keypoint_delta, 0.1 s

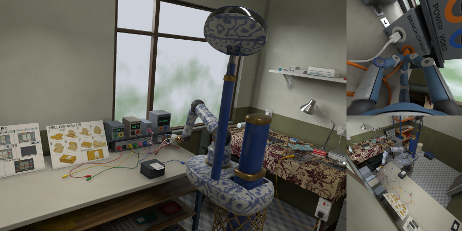R 15 779 2059, -56 42 72, 56 -45 69, 2, tips 0 -10 146, 7 3 144, -8 5 147. Base. Camera 818, 2 26 97, 100 -9 0

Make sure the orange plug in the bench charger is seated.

R495501505502497504497501497t500511494i489494494m514492491 B500500500
